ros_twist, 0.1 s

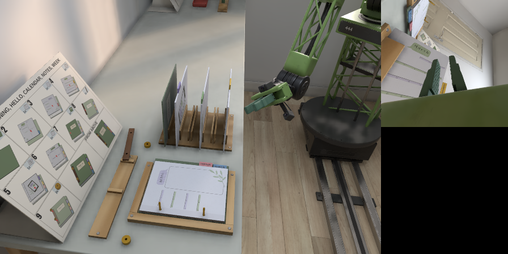R 1147 134 138, 99 10 8, -13 73 67, 22. Base. Camera 1727 563 659, -49 -59 -64, -77 64 1

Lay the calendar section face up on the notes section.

twist: {linear: {x: -0.201, y: -0.172, z: 0.023}, angular: {x: -0.84, y: 0.02, z: 0.72}}
gripper: {position: 0.022}
cmd_vel: {linear: {x: 0.000, y: 0.000}, angular: {z: 0.00}}
